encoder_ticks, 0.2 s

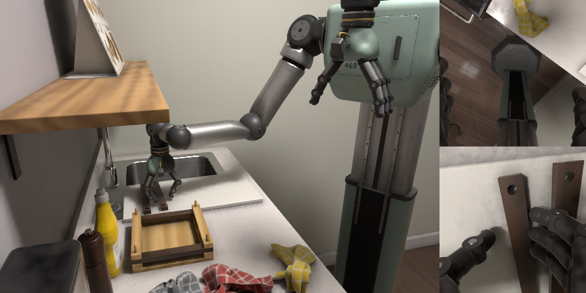R joints 21 17 8 75 59 -106 -41, 522 -479 956, 1 0 -100, 86 -51 1, 36, tips 0 -28 144, 23 26 147, 0 26 147, -23 26 147. L joints 133 23 -104 120 -73 36 -82, 406 63 1327, 0 0 -100, 0 -100 0, 126, tips 0 76 145, 23 -74 147, 0 -74 147, -23 -74 147. Torso joints 939. Base. Camera 1057 343 1465, -66 -67 -33, -71 70 -1
2289,2245,2134,2901,2721,847,1577,36,0,-28,144,23,26,147,0,26,147,-23,26,147,3559,2312,866,3415,1219,2453,1110,126,0,76,145,23,-74,147,0,-74,147,-23,-74,147,939,0,0,2048

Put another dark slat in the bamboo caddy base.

2282,2246,2132,2909,2724,843,1579,36,0,-28,144,23,27,146,0,27,146,-23,26,146,3559,2312,866,3414,1219,2453,1110,126,0,76,145,23,-74,147,0,-74,147,-23,-74,147,939,0,0,2048
